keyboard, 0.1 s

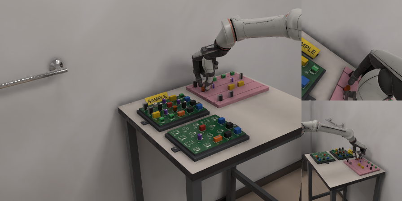R 166 609 1356, -3 100 4, -48 -5 87, 7, tips 21 46 177, 22 86 178, 9 62 106, -14 57 94, -31 55 85. Base. Camera 654, -4 44 90, 100 8 0

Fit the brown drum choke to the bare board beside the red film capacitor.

> x1
